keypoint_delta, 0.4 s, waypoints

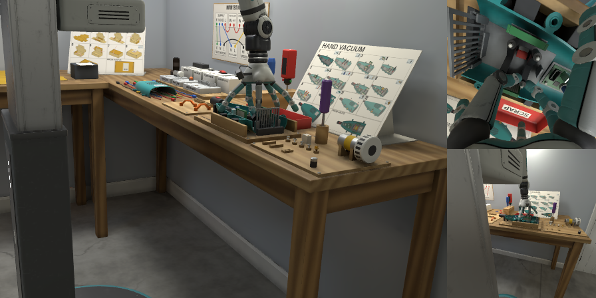R 117 273 1409, 5 99 -9, 2 9 100, 79, tips 0 -12 146, 112 -37 129, 7 11 148, -69 95 130, -110 -36 130. Base. Camera 1179, 1 27 96, 100 -4 0

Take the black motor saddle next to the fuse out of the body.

R500492500500501516499498486t500505498i500500500m497493496r500501499l499500499 B500500500
